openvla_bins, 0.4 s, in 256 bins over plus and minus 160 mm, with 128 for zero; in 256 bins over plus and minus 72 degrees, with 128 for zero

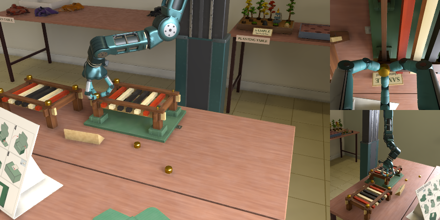R -280 -53 1379, 1 88 47, 62 36 -69, 26, tips 0 -22 136, 18 10 135, -18 11 136. Base. Camera 1466, 0 -88 -47

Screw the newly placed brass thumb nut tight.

128 128 128 128 197 165 12 128 129 127 126 127 127 129 127 127 128 128 128
